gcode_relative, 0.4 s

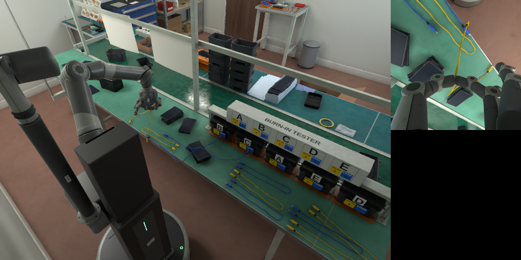R 377 -496 909, 13 -7 -99, 68 74 4, 0, tips 0 -12 158, 30 97 175, 0 7 160, -30 104 172. Base. Camera -714 204 1868, 52 -53 -68, -73 -68 -3

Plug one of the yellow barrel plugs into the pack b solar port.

G91 G1 X3.0 Y1.5 Z59.9 A-0.4 B-0.1 C8.1 S0.0
M100 (index) 0.0 -1.0 0.8
M100 (middle) 0.0 -0.1 -0.1
M100 (ring) 0.0 -1.1 0.5
